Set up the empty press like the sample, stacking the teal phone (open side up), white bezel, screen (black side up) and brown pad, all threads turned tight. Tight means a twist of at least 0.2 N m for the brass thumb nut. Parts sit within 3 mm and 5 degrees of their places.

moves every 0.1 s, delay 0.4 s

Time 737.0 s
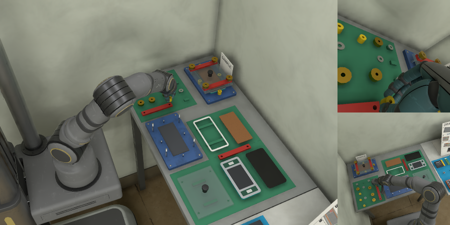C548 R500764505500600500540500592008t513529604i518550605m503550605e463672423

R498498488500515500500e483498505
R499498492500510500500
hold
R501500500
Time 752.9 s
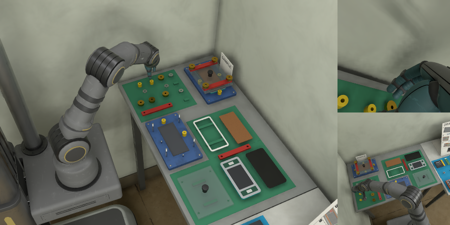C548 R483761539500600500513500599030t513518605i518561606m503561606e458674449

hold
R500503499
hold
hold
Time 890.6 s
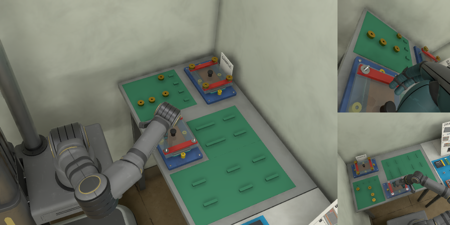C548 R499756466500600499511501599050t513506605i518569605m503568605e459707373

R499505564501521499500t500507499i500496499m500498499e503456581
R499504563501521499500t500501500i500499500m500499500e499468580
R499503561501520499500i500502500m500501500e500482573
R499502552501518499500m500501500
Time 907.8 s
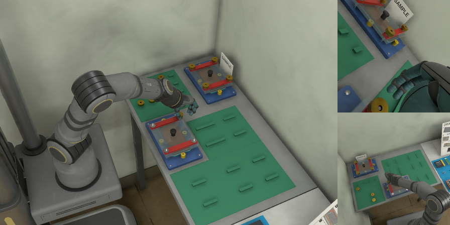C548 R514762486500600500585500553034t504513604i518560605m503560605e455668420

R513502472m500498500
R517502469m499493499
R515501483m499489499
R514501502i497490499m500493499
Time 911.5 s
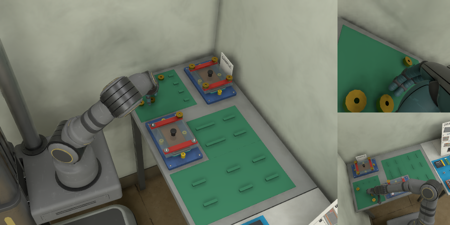C548 R484772514500600500523500597040t513513605i517565605m503566605e470678425

Rt500504500i500498500m500497500
Rt500506500i500495500m500495500
Rm500495500
Rt500505500i500496500m500495500
Rt500504500i500496500m500495500
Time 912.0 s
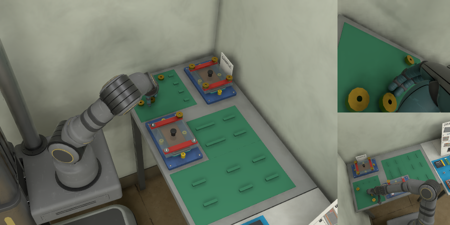C548 R484773513500600500523500597040t513513605i517565605m503566605e470677426

Rt500504500i500496500m500495500
Rt500505500i500496500m500495500
Rt499505500i500496500m500495500
Rt499500500i500496500m500495500
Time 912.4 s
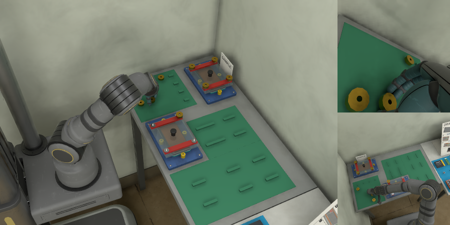C548 R484773513500600500523500597028t513519605i517560605m504560605e470677426

Ri500498501m500500499
Rt500506498i500499499m500499499
Rt501512497i500498499m500498499
R500499500t502514496i500495498m500496499
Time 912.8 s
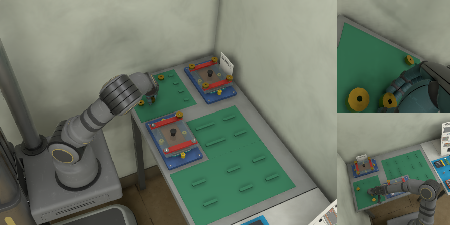C548 R484773513500600500523500597021t513522605i517556605m503555606e470677426

R500495500t501512497
R501490500t501508498
R501483499t500506499i500496499
R501476497
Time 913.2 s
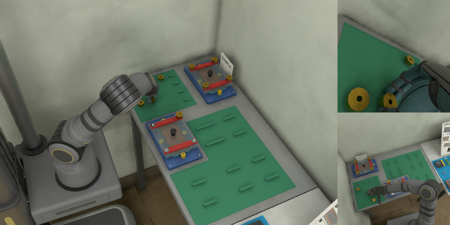C548 R484773513500600500523500597019t513524604i517556605m503555605e470677426

R502471491500505500500
R504469484500511500500
R506475475500519500500
R507482467500525500500t501509498i500496499
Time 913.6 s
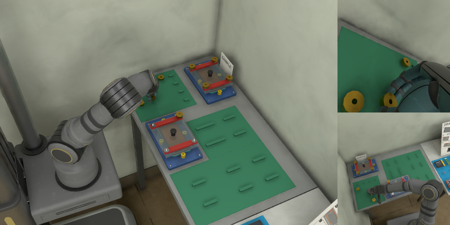C548 R484769513500600500523500597019t513524604i518555605m503555605e471678424

R509490462500529500500t501510498i500495499
R509495460500532501500t501511497m500495498
R509499459499535501500i499494498e450485505
R509500459499537501500t500507498i499496499m500496499e464492498
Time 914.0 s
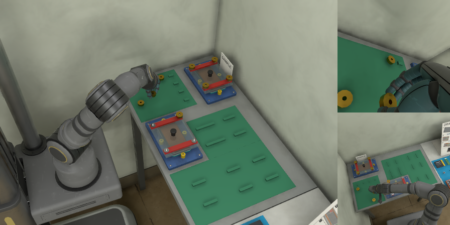C548 R485759507500600500538499592019t513523605i518555605m503555605e463673417

R510500459499539500500e479498490
R510498460500540500500t500509498e492502484
R510497460500541500500t500510497i500495498m501495498e498503484
R510496460500541500500t500511497i500494498e502503485
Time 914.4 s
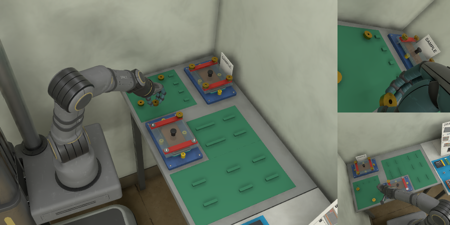C548 R488757493500600500572500570018t514524604i518555605m503555605e443664417

R510497460500542500500e501502492
R510497460500542499500i500495499
R510497460500541500500
R510497460500540500500
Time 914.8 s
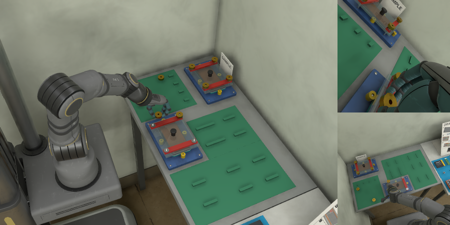C548 R491756478499600500596501527018t513524604i517555605m503555606e437664413

R510498460500538500500
R509498461499537500500
R508499466499534500500
R507501471499532501500e496495524
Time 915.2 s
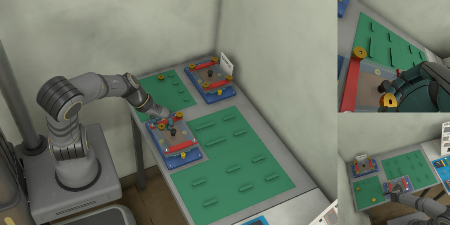C548 R495755464500600501597500477018t513524604i518555605m504555605e437664410

R505504480500529500500e496494534
R503506488500525500500e496495539
R502505495500516500500e498498529
hold
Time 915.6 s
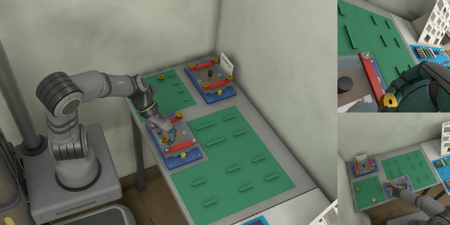C548 R498755451500600500577500436018t513524604i518555605m504555605e436664413

R501500499500502500500
hold
hold
hold
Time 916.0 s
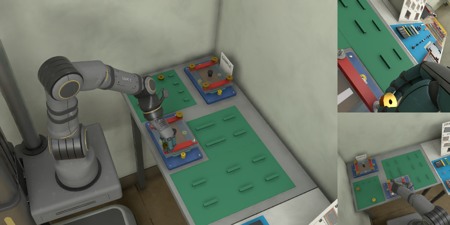C548 R499757447500600500557500418018t513524604i518555605m504555605e435662425

R500501501
R500502501
R500504501
R501505500
R501506500
R501506500
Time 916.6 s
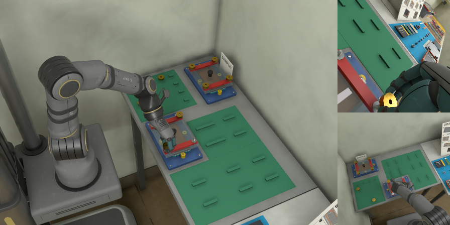C548 R499757446500600500556500417018t513524604i518555605m504555605e435662426

R500506500
R500506499
hold
hold
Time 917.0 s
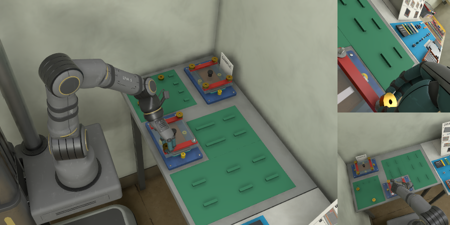C548 R499759447500600500556500417018t513524604i518555605m504555605e435662429

hold
R508500504t500508498i500496499m500496499
R514500509t500503500i500499500m500499500
R511500517t501500500i500501500m500501500
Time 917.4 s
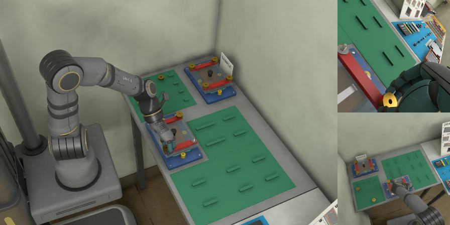C548 R499761447500600500556500417018t513524604i518555605m504555605e434662432

R501500521t501498500i500504500m500500499
R488499509t500496500i500504500m500501499
R480499495t500495500i500504500m500498499
R474500486t500494500i500504500m500495498
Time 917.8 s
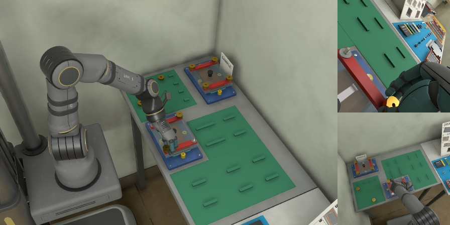C548 R501761448500600500556500417017t513525604i518553605m503556606e434663436

R473501483m499491497
R488501474i498497500m500489497e507501459
R508501469t499499500i497490499
R523500480i499494500m499500500
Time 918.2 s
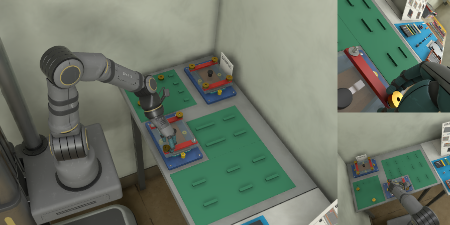C548 R498760450501600500557500418031t513521604i518560605m504569607e433663436

R526500499i500499500m500502501
R527499513
R526499519t505501500
R513499528t512505501
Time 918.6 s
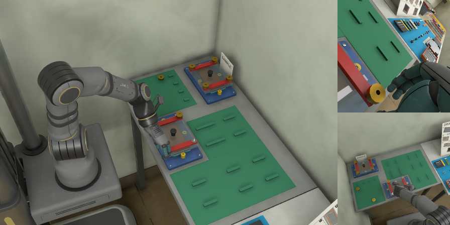C548 R496761441500600501556500417030t513518604i517561605m504559605e436662421

R494500532t514512501
R478500519t505506500
R474500499t500502500
R473501486t498500500
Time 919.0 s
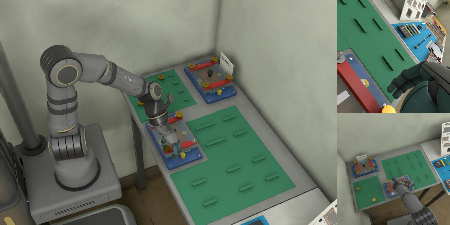C548 R504761445500600500556500417039t507509604i518561605m504561605e433663437

R473501481t498499500m498491498e518499438
R488501474m499489498e513503449
R508500468i498490499m499496499
R522501480m499500500
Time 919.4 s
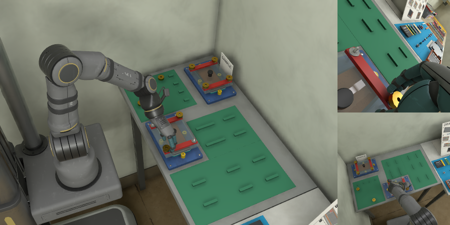C548 R498760451501600500556500417035t514518605i518562605m505570607e432663438

R525501499499500501500i500499500m500501500
R527499514m500501500
R527498519500500499500
R514498528t511505500
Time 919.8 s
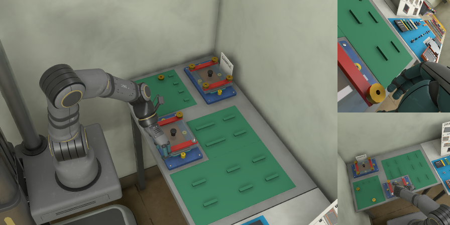C548 R496761441500600501556500417030t513518605i518561605m503560605e437663419

R494500532t512512500
R478500519t504506499
R474500499t500501500
R472501485500500501500t498499500e531492422
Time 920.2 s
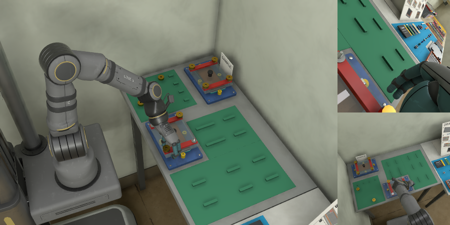C548 R504761446500600500556500417038t508510605i518561605m503561605e432663440

R472503481m499491498
R489501474m500489498
R510500469i498489499m500496499
R523501480m500500501
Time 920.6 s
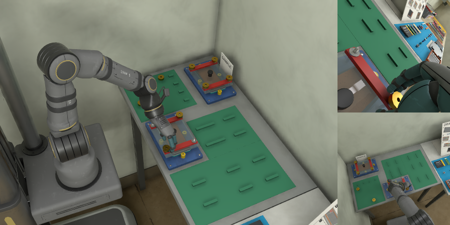C548 R498760451501600500556500417035t514519604i518562605m504570607e430663441

R525501499i500499500e497497532
R525498514500500499500i500501500m500502500e504498534
R527497516m500501500e518503513
R518498520t511505501i500501500e525506497
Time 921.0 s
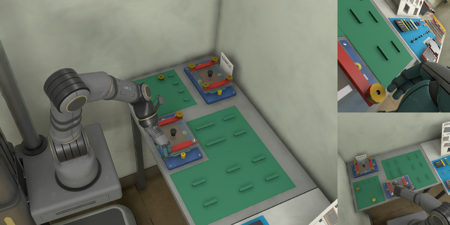C548 R496761441500600500556500417029t513518604i518560605m503559605e440664416

R499500528t512511500e523507497
R481500526t505507500e504501504
R474499509t500502500e474493518
R473500491500500501500t498499500
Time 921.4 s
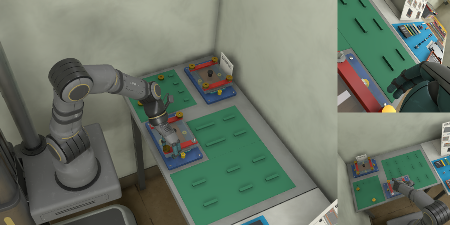C548 R504761445500600500557500418039t507509604i518561605m503561605e442663425

R470502483m499495499e424495550
R479502478m498489498e438502543
R499500469500501500500i497491499m499490497
R518500472i498489499m500497499
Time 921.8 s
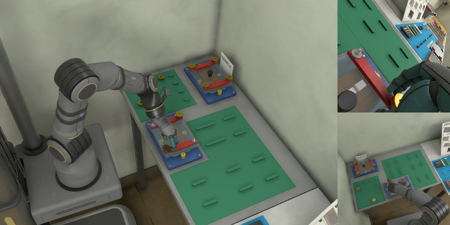C548 R500761452501600500557500418033t514519604i518561605m505568607e444664426

R525501489i500497500m500501500
R526500508i500501500e558500453
R529498516t501501500e566507444
R522499522i500501500e556512458
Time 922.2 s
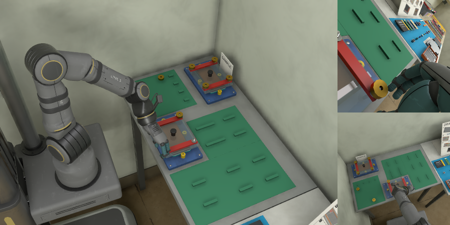C548 R495761443500600500556500417030t513517604i518562605m503559604e423663439

R504500532t514508501e537510483
R485500527t512512500e510503501
R475499510t503504500e478493513
R473501491t499500500e472492503
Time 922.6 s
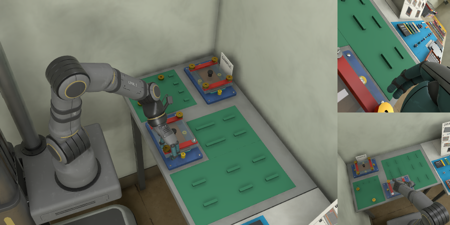C548 R503761444499600500557500418040t501508603i517561605m503561605e439663427

R470503483e484497481
R478501482t498499500m498490498e497501472
R496500484m498488498e500501483
R512499490i497489499m499496500
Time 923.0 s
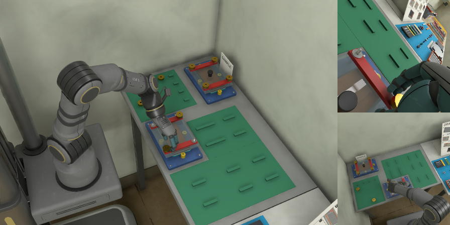C548 R500761452501600500557500418033t515519604i518561605m506567606e446664424

R519500498i499494499m500500501e503499510
R514500503i500499500m500502501e504500510
hold
R503500501
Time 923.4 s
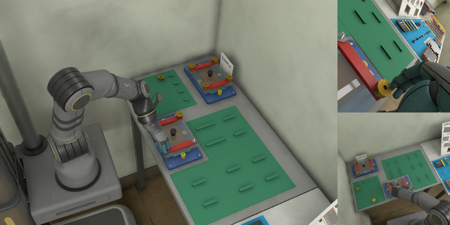C548 R495761446500600500556500417031t513518604i518563605m503559605e442664418

Ri500501500
hold
hold
R508499505
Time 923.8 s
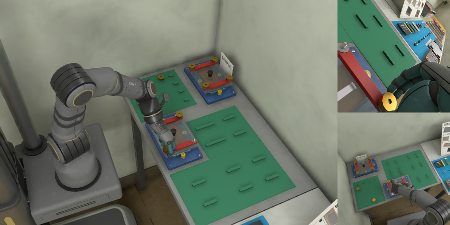C548 R499761446500600500556500417030t513518604i517560605m503561606e443664421

R514499511
R510499518
R499500519
R488500508
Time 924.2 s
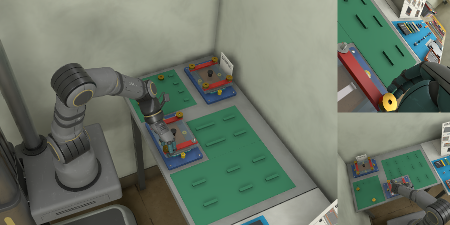C548 R499761446500600500556500417030t513518604i517561605m503561606e443664421

R481500494501500500500e474491506
R474501484e469491498
R471502479m499492498
R486502471m498487497
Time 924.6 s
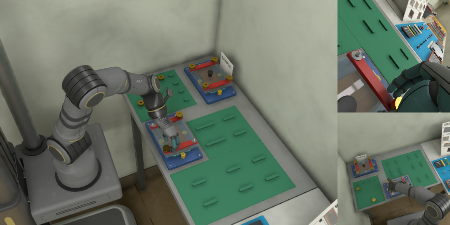C548 R501761452500600500556500417032t513518604i517561605m503563606e449666421

R506501466i497490499m499491497
R522500480i499494500m499499500
R525500500i500499500m499502501
R527499514m500503501
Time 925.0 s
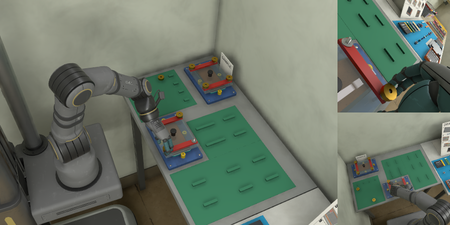C548 R494761447500600500557500418036t513518604i519569606m504563606e442663420

R527498519
R513499528500500499500t513502501
R495499535t522507502
R480500520t515509500
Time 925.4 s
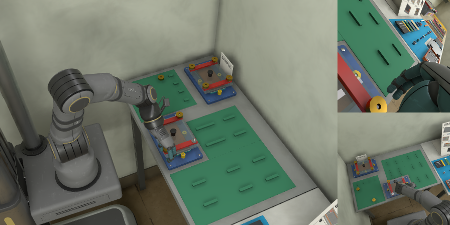C548 R500762442499600500556501417031t505516604i518560605m503560605e442664417

R474499499t503503500e476493506
R472500485t498500500e469492498
R472502481t496499500m499492498e481497483
R486502472m498488498e493502472
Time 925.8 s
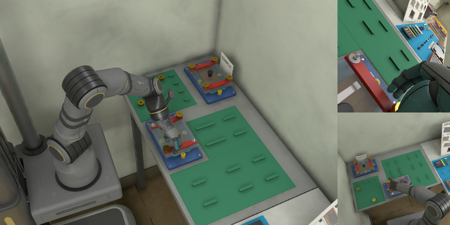C548 R502761452500600500557500418032t514517604i518561605m503561605e449666421

R506501466i497490499m499491498
R522500479i498493499m499499500
R526500500i500498500e503497524
R527499514i500501500
